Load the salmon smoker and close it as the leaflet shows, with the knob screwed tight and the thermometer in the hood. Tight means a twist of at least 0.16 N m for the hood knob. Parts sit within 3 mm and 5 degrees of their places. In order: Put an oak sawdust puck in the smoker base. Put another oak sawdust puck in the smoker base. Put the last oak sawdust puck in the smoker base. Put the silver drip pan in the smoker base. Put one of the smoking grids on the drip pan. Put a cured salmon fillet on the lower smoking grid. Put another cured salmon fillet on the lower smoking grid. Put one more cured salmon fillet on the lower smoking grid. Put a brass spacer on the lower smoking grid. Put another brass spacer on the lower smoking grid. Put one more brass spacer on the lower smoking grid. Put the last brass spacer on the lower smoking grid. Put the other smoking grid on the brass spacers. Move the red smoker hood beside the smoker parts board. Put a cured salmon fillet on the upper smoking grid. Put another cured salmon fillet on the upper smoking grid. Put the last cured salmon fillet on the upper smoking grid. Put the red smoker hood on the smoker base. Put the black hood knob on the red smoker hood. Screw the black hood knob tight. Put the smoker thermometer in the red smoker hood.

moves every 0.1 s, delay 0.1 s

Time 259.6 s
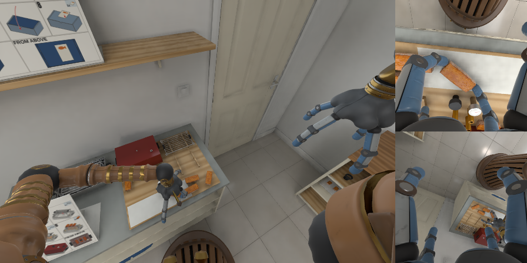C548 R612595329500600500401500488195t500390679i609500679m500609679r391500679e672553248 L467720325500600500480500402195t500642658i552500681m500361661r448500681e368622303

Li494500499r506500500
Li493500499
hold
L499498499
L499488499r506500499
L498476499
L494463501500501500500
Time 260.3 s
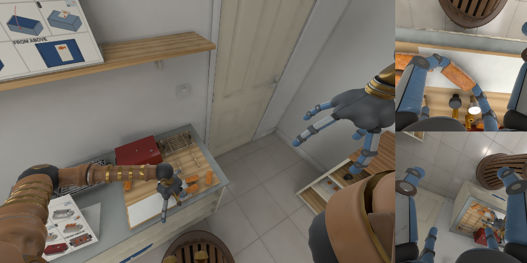C548 R612595329500600500401500488195t500390679i609500679m500609679r391500679e672553248 L467718325500600500479500402195t500642658i550500681m500361661r449500682e368621304

L488455503500502500500e487473505
L478455506500504500500e480465501
L469461509500506500500
L459471512499508500500
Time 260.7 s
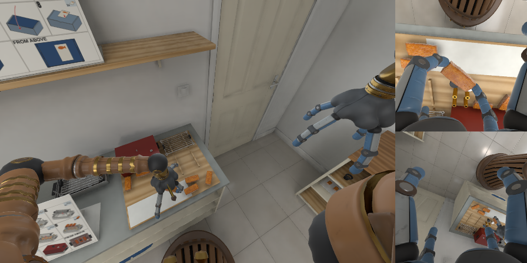C548 R612595329500600500401500488195t500390679i609500679m500609679r391500679e672553248 L461700327500600501476501403195t500642658i550500681m500361661r449500682e361609304

L453482514499509500500
L450491515500510500500
L449497515500510501500e477471476
L448500515500510501500e480472477
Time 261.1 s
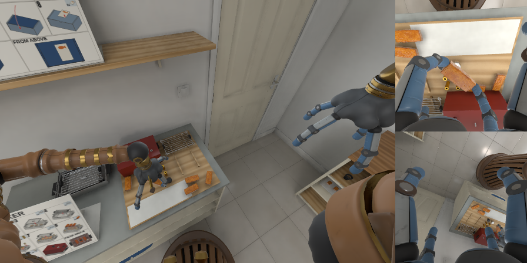C548 R612595329500600500401500488195t500390679i609500679m500609679r391500679e672553248 L442691333501600500463500407195t500642658i550500681m500361661r449500682e348594294

L449501514500510500500e482475476
L449501513500509500500e484478476
L448500513500509501500e487479479
L447500513500510501500e489482480
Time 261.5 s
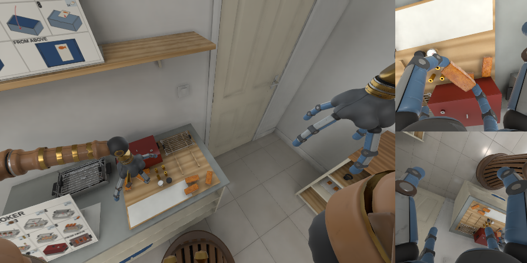C548 R612595329500600500401500488195t500390679i609500679m500609679r391500679e672553248 L419691340501600500449500414195t500642658i550500681m500361661r449500682e340583283

L448501512500510500500e490484480
L448501510501510500500e492487481
L448500510501510500500e493487483
L448500509500509501500e495490487
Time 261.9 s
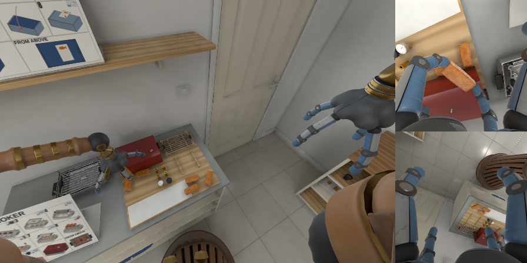C548 R612595329500600500401500488195t500390679i609500679m500609679r391500679e672553248 L396692346500600500435500424195t500642658i550500681m500361661r449500682e336576274

L448500508500509501500e496493488
L447500508501510500500e496494487
L447501507501510500500e497497489
L448501506500509501500e498499493
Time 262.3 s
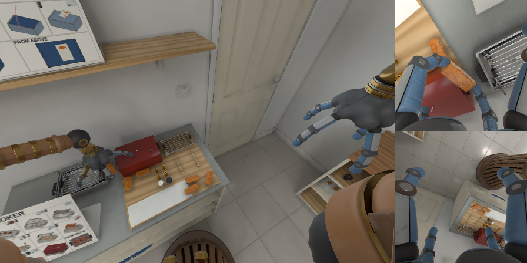C548 R612595329500600500401500488195t500390679i609500679m500609679r391500679e672553248 L373692351501600500424500435195t500642658i550500681m500361661r449500682e333572267

L449500506500509501500e499502495
L448502506501510501500e499505495
L449506506501510501500e500507499
L458518505500508501500e502516504
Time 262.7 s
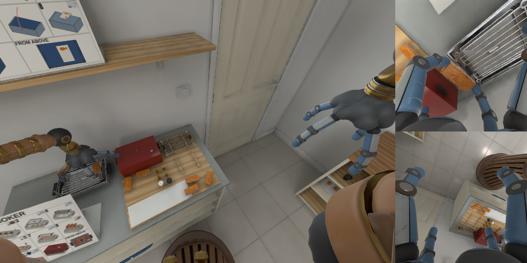C548 R612595329500600500401500488195t500390679i609500679m500609679r391500679e673553248 L346694354500600500414500449195t500642658i550500681m500361661r449500682e333574264

L469527504500505501500e504522508
L483529501501503501500e504521508
L494523500501501501500
L500512499
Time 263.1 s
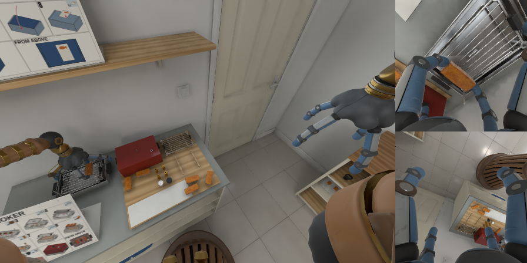C548 R612595329500600500401500488195t500390679i609500679m500609679r391500679e673553248 L335705356501600499411500455195t500642658i550500681m500361661r449500682e334582266

hold
hold
hold
hold
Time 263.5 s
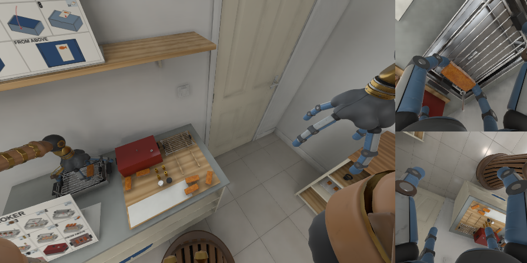C548 R612595329500600500401500488195t500390679i609500679m500609679r391500679e673553248 L334707356500600500411500455195t500642658i550500681m500361661r449500682e334583266

hold
L501499499
L502499499
hold
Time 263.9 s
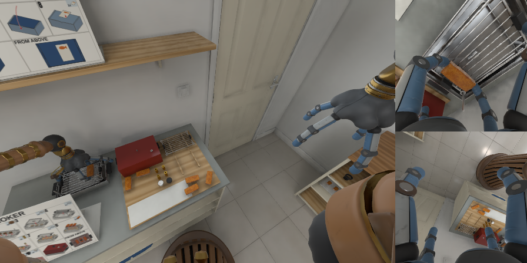C548 R612595329500600500401500488195t500390679i609500679m500609679r391500679e673553248 L335707356500600500411500455195t500642658i550500681m500361661r449500682e334583266

hold
hold
L501504499
L502508499
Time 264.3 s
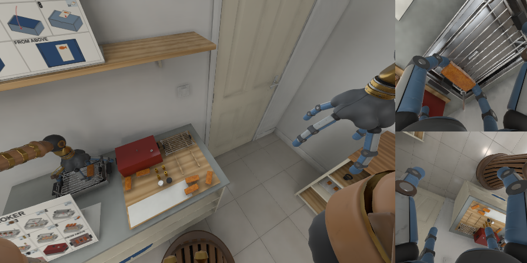C548 R612595329500600500401500488195t500390679i609500679m500609679r391500679e673553248 L335707356500600500411500455195t500642658i550500681m500361661r449500682e334583266

L502508499
L500505499
hold
L501500498
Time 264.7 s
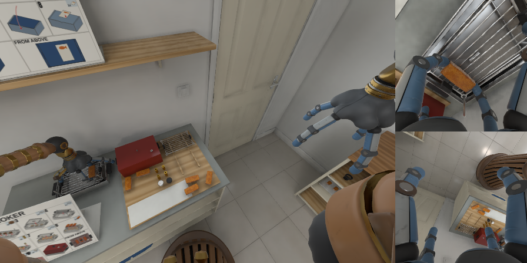C548 R612595329500600500401500488195t500390679i609500679m500609679r391500679e673553248 L335711356500600500411500455195t500642658i550500681m500361661r449500682e335586267

hold
hold
Li506500500r494500500
hold
Lr494500500
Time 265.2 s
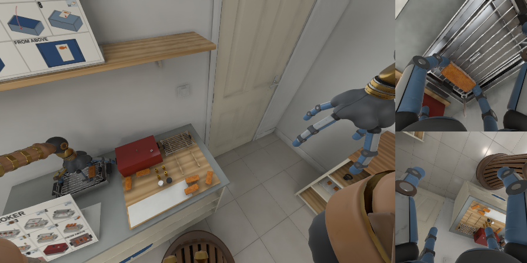C548 R612595329500600500401500488195t500390679i609500679m500609679r391500679e673553248 L335711356500600500411500455195t500642658i550500681m500361661r448500682e335586267

Li505500499r495500499
hold
Li504500499r496500499
Li503500499r498500499
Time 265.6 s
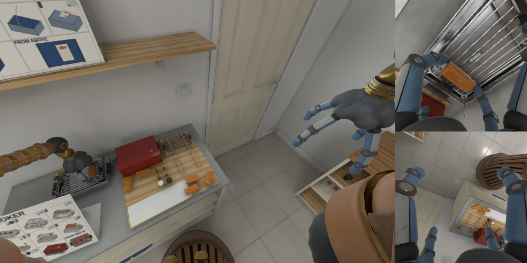C548 R612595329500600500401500488195t500390679i609500679m500609679r391500679e673553248 L335711356500600500411500455195t500642658i557500681m500361661r442500681e335586267

hold
Li501500499r500500499
Lr500500499
Li500500499
Lr500500499
L500497500
L501488499
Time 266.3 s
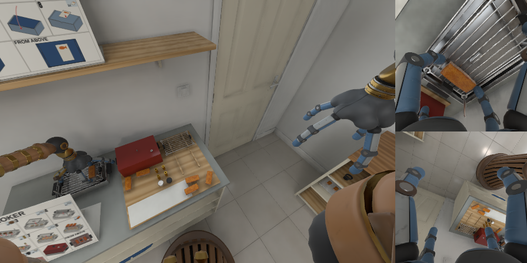C548 R612595329500600500401500488195t500390679i609500679m500609679r391500679e673553248 L335711356500600500411500455195t500642658i559500679m500361661r440500679e335586267

L503476499e497484498
L511466499500497500500e496476496
L522462498500494499500e496474496
L535470497500491499500e498479500
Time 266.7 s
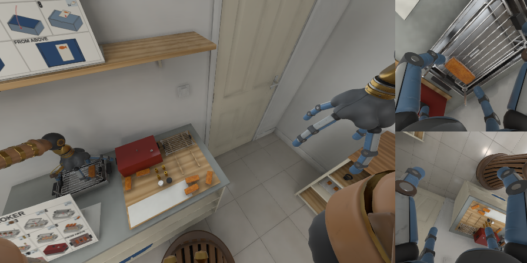C548 R612595329500600500401500488195t500390679i609500679m500609679r391500679e673553248 L339699356500600500412500452195t500642658i559500679m500361661r440500679e333575264

L546482497500489500500e501487507
L551492498499488500500e503495512
L552498498499487499500e504500515
L552499497500487499500e504503514
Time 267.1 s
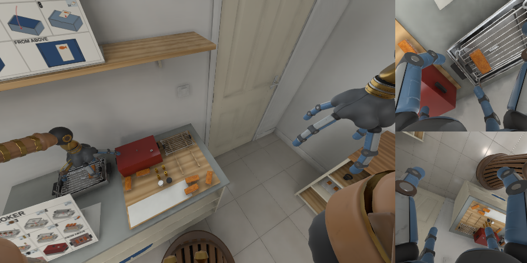C548 R612595329500600500401500488195t500390679i609500679m500609679r391500679e673553249 L356693355499600500420500439195t500642658i559500679m500361661r440500679e333572266

L552497497500487499500e505504516
L552497496500487499500e506505518
L552498496500487499500e507506520
L552498497500487499500
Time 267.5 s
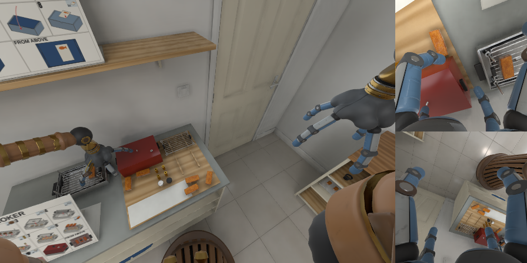C548 R612595329500600500401500488195t500390679i609500679m500609679r391500679e673553248 L379692354500600500435500424195t500642658i559500679m500361661r440500679e335573273

L552498497500488500500
L552498497500488500500
L552498497500487499500e513514526
L551498497500487499500e515513528
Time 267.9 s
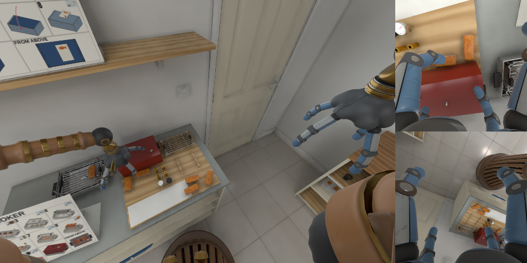C548 R612595329500600500401500488195t500390679i609500679m500609679r391500679e672553248 L402691353499600500451500413195t500642658i559500679m500361661r440500679e339578282

L551498496500487500500e517516529
L552498496500487499500e520518530
L552498497500488499500e521517530
L551498497500488500500e524518531
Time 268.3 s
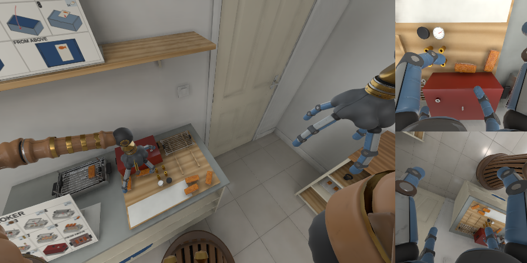C548 R612595329500600500401500488195t500390679i609500679m500609679r391500679e672553248 L429690352500600500473500404195t500642658i559500679m500361661r440500679e348586298

L551498496500487500500e526518531
L551498497500487499500e528518530
L551498496500487499500
L551498496500487500500
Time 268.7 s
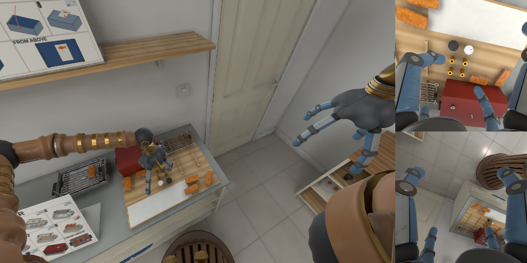C548 R612595329500600500401500488195t500390679i609500679m500609679r391500679e672553248 L449690351500600500491500400195t500642658i559500679m500361661r440500679e358592308

L551498497500488500500e536518529
L550499497501488499500e538516527
L550501496501487499500e539518524
L548509496500488500500e541522521
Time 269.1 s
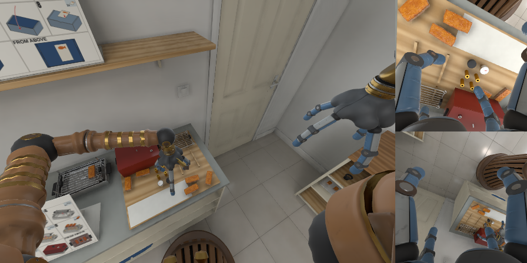C548 R612595329500600500401500488195t500390679i609500679m500609679r391500679e672553248 L472689350500600500511500401195t500642658i559500679m500361661r440500679e373600321

L544519497500489500500e540524516
L533530498501492499500e532525508
L521536498501495499500e522524501
L509532498e512519497
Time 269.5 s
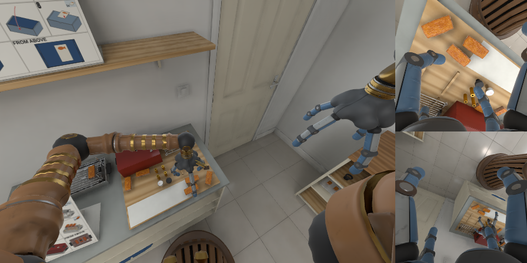C548 R612595329500600500401500488195t500390679i609500679m500609679r391500679e671553248 L491698349499600499528500404195t500642658i559500679m500361661r440500679e390610328

L501523498e505512496
L499512499501500499500
hold
L499500499
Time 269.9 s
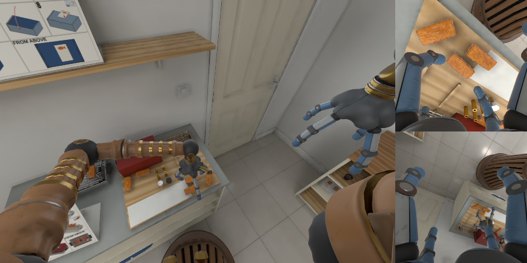C548 R611595328500600500401500488195t500390679i609500679m500609679r391500679e672553248 L494709349500600500530500405195t500642658i559500679m500361661r440500679e394617327

hold
hold
hold
L498499499
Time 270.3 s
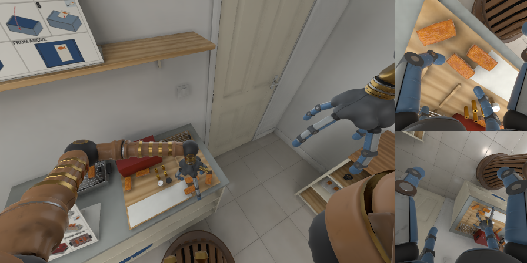C548 R612595329500600500401500488195t500390679i609500679m500609679r391500679e672553248 L494709349500600500530500405195t500642658i559500679m500361661r440500679e394617327

L497499498
hold
L499499499
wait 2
L500507499
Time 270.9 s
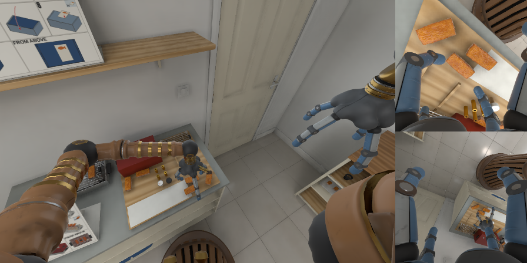C548 R612595329500600500401500488195t500390679i609500679m500609679r391500679e672553248 L493709348500600500530500405195t500642658i559500679m500361661r440500679e394617327

L501516499
L501520499
L500519499e506508499
L499516499e504505499
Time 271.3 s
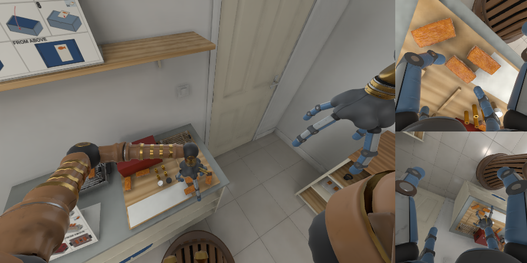C548 R612595329500600500401500488195t500390679i609500679m500609679r391500679e672553248 L494715349500600500530500405195t500642658i559500679m500361661r440500679e395620326

L499511499
L499505499
hold
hold
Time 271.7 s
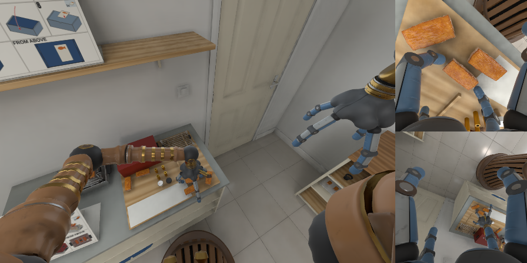C548 R611595329500600500401500488195t500390679i609500679m500609679r391500679e672553248 L494720349500600500530500405195t500642658i559500679m500361661r440500679e396622325

Li495500500r505500500
Li496500501r504500501
hold
Li496500501r504500501
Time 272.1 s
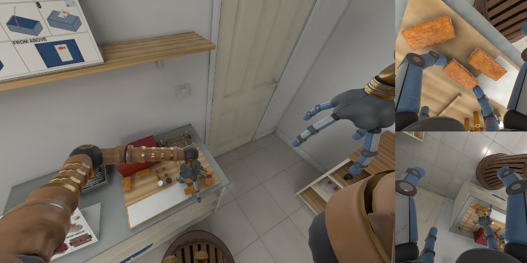C548 R612595329500600500401500488195t500390679i609500679m500609679r391500679e672553248 L494720349500600500530500405195t500642658i556500680m500361661r444500680e396622325

Li496500501r504500501
Li496500501
Li496500501r504500501
Li495500500r505500500
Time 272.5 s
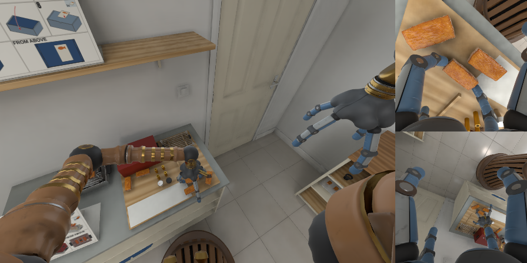C548 R612595329500600500401500488195t500390679i609500679m500609679r391500679e672553248 L494720349500600500530500405195t500642658i552500681m500361661r447500681e396622325

Li494500500r504500501
Li493500499r505500500
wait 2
L499488499
L498474499
L494462499500498500500e490483505
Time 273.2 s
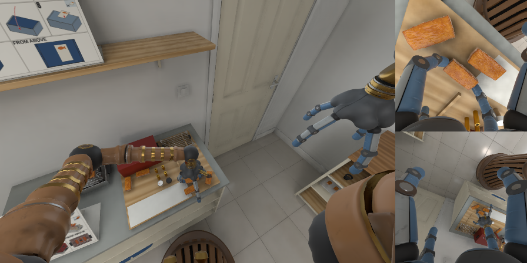C548 R611595329500600500401500488195t500390679i609500679m500609679r391500679e672553248 L494718349500600500530500405195t500642658i550500681m500361661r448500682e396621325

L488455498500496500500e485479504
L477455499500494500500e476479498
L466460499499491500500e469481491
L457471500499488500500e463485483
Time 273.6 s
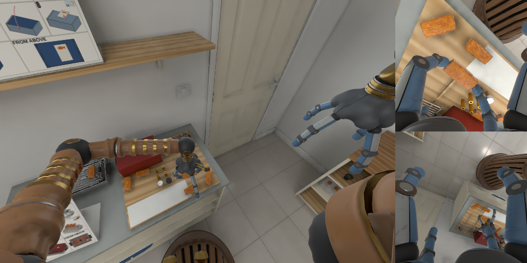C548 R611595328500600500401500488195t500390679i609500679m500609679r391500679e672553248 L488700348500600501536501407195t500642658i550500681m500361661r448500682e387613325

L450482500499486500500e461490475
L447490499499485501500e461494470
L446496499500484501500e463496467
L446500499500484501500e465496466
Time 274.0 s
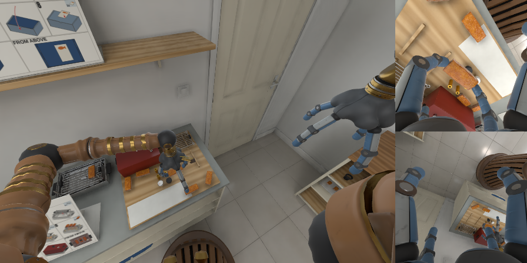C548 R612595329500600500401500488195t500390679i609500679m500609679r391500679e672553248 L468691349501600500554500416195t500642658i550500681m500361661r448500682e370608314

L447501499499485500500e468496465
L447501499500485500500e470496463
L446500499500485501500e473496463
L446500499500485501500e476495464
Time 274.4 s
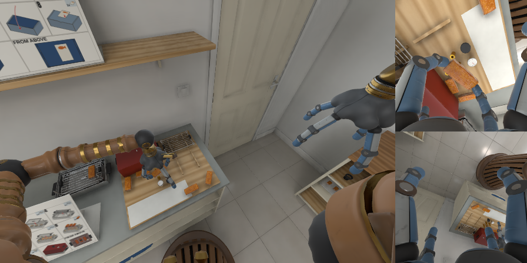C548 R612595329500600500401500488195t500390679i609500679m500609679r391500679e672553248 L445691349501600500573500431195t500642658i550500681m500361661r448500682e354606297

L446501500500485500500e478494464
L446501500500485500500e481495464
L446500499500485501500e484495466
L447500499500485501500e486495468
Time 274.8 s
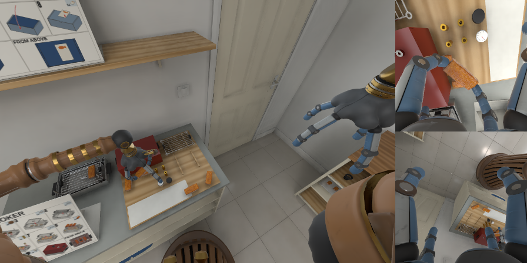C548 R612595329500600500401500488195t500390679i609500679m500609679r391500679e672553248 L418691349501600500588500453195t500642658i550500681m500361661r448500682e342603276

L447501499500484501500e488496469
L447500499500485501500e490496471
L446500499500485500500e492497473
L447500499500485500500e493496475
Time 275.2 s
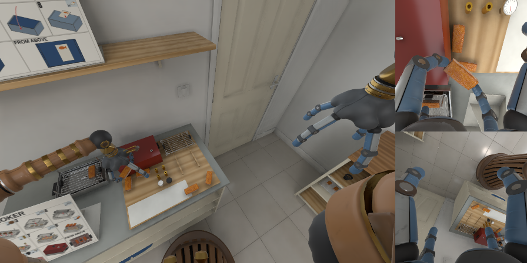C548 R612595329500600500401500488195t500390679i609500679m500609679r391500679e672553248 L397692349500600500596500472195t500642658i550500681m500361661r448500682e338602265

L447500499500485501500e494495479
L447500500500485501500e496498482
L448501500500485501500e497499483
L448501499501485501500e497497485
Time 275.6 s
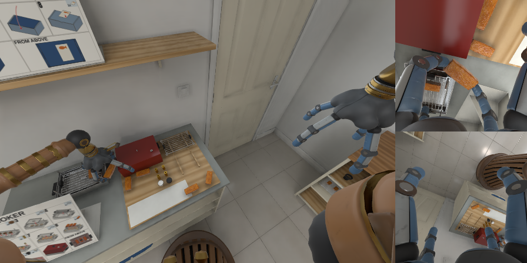C548 R612595329500600500401500488195t500390679i609500679m500609679r391500679e673553249 L373692350500600500600500496195t500642658i550500681m500361661r448500682e336601255

L447500499501484501500e498498488
L447500499500484500500e499500492
L448500499500485500500e499499495
L448502499500485501500e500500498
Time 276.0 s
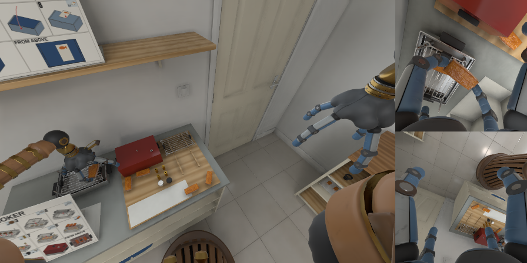C548 R612595329500600500401500488195t500390679i609500679m500609679r391500679e673553249 L350693350501600500598499520195t500642658i550500681m500361661r448500682e335600249

L450506499500486501500e501502501
L458518499501488501500e503508505
L468528500501491502500e505514507
L483528500500495502500e506514508
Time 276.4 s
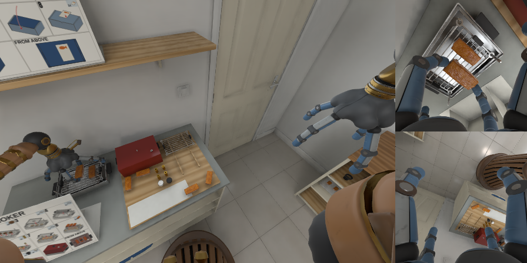C548 R612595329500600500401500488195t500390679i609500679m500609679r391500679e673553249 L328697350501600500591499541195t500642658i550500681m500361661r448500682e336602249

L495522499e505512506
L500511499501500501500e502505503
Le501503500
L501499499
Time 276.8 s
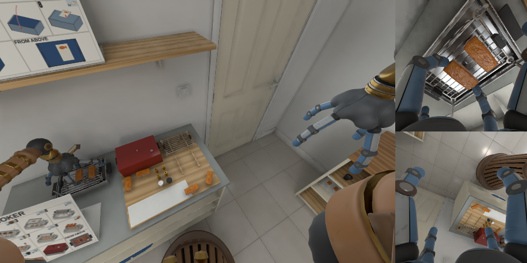C548 R612595329500600500401500488195t500390679i609500679m500609679r391500679e673553248 L323707350500600500589500545195t500642658i550500681m500361661r448500682e338606251

hold
L501500499
L502504500
L502507500500501500500
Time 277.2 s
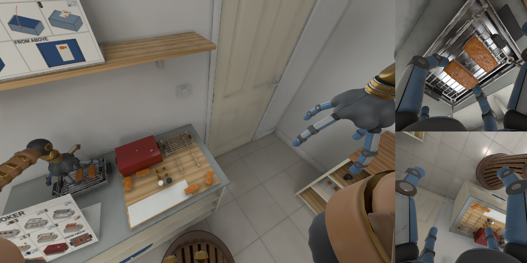C548 R612595329500600500401500488195t500390679i609500679m500609679r391500679e673553249 L323707350500600500589500545195t500642658i550500681m500361661r448500682e338607251

L501507500
L500505499
hold
hold
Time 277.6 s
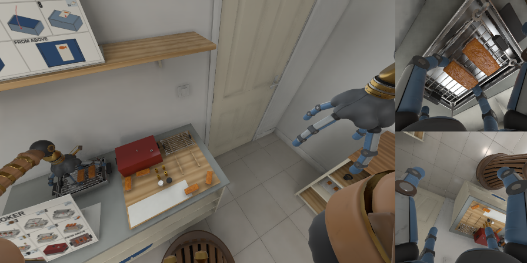C548 R612595329500600500401500488195t500390679i609500679m500609679r391500679e673553248 L323711350500600500590500544195t500642658i550500681m500361661r448500682e339609251

L500499499
L499498499500499500500
hold
L500499499
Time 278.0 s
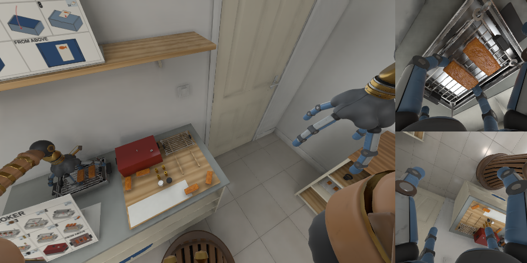C548 R612595329500600500401500488195t500390679i609500679m500609679r391500679e673553249 L323710350500600500589500545195t500642658i550500681m500361661r448500682e339609251

L500500499
L500500499
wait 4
L501500499
L502500499
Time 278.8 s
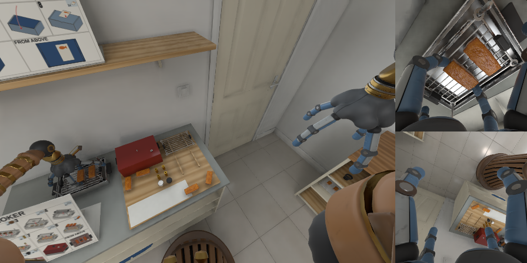C548 R612595329500600500401500488195t500390679i609500679m500609679r391500679e673553249 L323711350500600500589500545195t500642658i550500681m500361661r448500682e339609252

hold
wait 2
Li506500500r494500500
hold
Lr494500500
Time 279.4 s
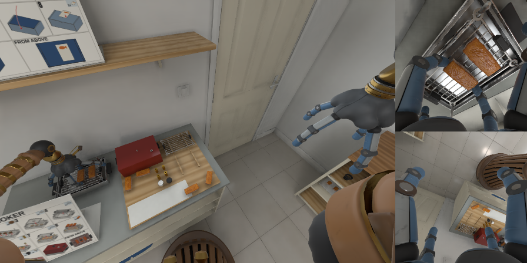C548 R612595329500600500401500488195t500390679i609500679m500609679r391500679e673553249 L323711350500600500589500545195t500642658i550500681m500361661r447500682e339609252

Li505500499r495500499
hold
Li504500499r497500499
Li503500499r499500499
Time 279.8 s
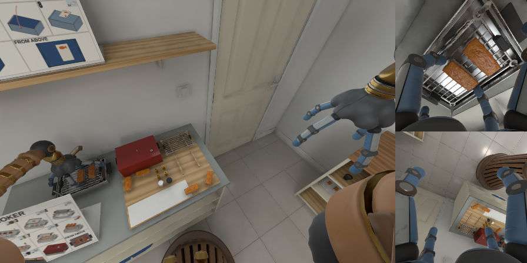C548 R612595329500600500401500488195t500390679i609500679m500609679r391500679e673553248 L323711350500600500589500545195t500642658i557500681m500361661r440500681e339609251

hold
Li501500499r500500499
Lr501500499
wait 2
L501487499e497492500
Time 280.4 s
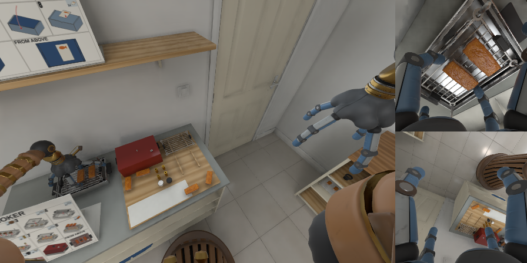C548 R612595329500600500401500488195t500390679i609500679m500609679r391500679e673553249 L323711350500600500589500545195t500642658i560500679m500361661r440500679e339609251

L502473499e494485497
L508461498500502500500e492480494
L519457497500505500500e492479493
L532463496500508500500e494484493
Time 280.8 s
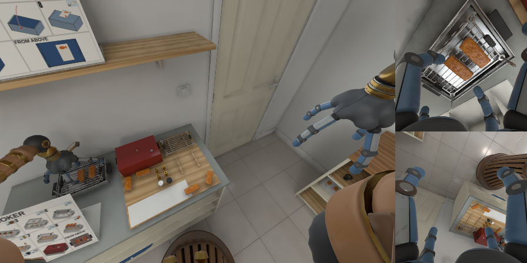C548 R612595329500600500401500488195t500390679i609500679m500609679r391500679e673553248 L326698350500600500590500543195t500642658i560500679m500361661r441500679e336603249

L544474496500511500500e496489496
L551488495499513499500e499497499
L553498494499514499500e501502504
L555503494499514499500e501503504
